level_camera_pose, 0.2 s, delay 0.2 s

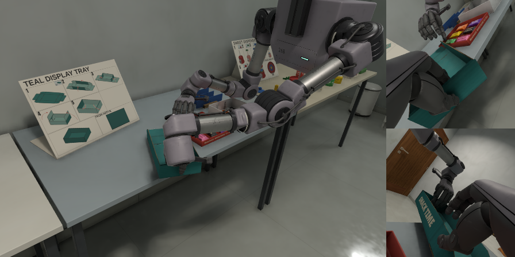R 3 523 970, -8 75 -66, -9 -67 -74, 38, tips 16 20 124, 23 73 125, 5 74 125, -13 74 122, -34 74 109. L -6 562 722, 0 98 21, 9 21 -97, 0, tips 15 -39 124, 21 -56 126, 5 -53 125, -11 -50 122, -29 -50 109. Base. Camera 1378, 3 49 87, 100 -6 0
R501631493492575434491433426038t500500500i500500500m500500500r500500500l500500500 L499641431500598521509521403000t500500500i500500500m500500500r500500500l500500500 B500500500

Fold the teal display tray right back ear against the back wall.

R492632487499575433498433425038 L498640430500598521509521403000t503466482i498524489m500508496r500505497l497501500
